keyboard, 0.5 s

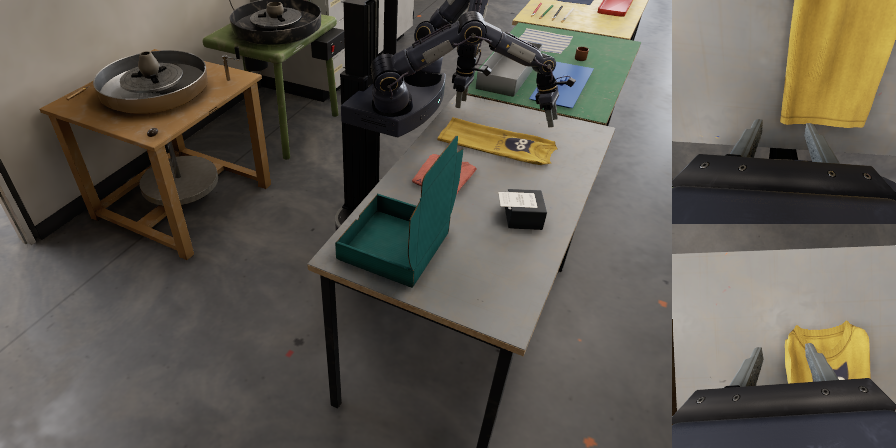R 786 1119 1896, 29 94 -19, -47 -4 -88, 58. L 469 1124 2078, -2 100 -3, -49 -3 -87, 58. Base. Camera 1221, -2 65 76, 100 4 0

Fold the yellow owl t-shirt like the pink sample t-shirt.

R> a30 r11 s44 q10 j3 L> d23 r7 w1 k1 e10
